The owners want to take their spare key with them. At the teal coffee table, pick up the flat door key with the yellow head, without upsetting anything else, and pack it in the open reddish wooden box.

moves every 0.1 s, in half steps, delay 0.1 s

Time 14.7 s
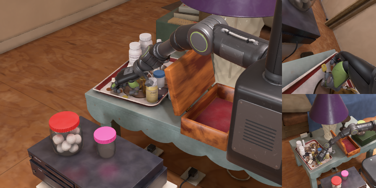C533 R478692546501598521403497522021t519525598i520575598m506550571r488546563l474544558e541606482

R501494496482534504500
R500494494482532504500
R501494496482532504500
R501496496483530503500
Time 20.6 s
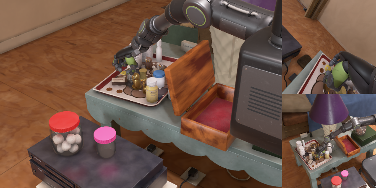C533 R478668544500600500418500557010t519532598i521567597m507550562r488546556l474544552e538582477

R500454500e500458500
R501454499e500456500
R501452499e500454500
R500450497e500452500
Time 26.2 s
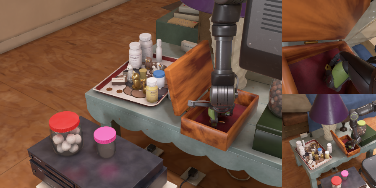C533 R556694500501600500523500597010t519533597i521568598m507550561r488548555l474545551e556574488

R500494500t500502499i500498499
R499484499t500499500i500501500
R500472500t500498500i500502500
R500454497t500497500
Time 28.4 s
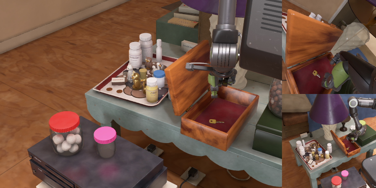C533 R552659493500600500523500597022t519525597i520576598m507550571r488547563l474544558e559543494

done
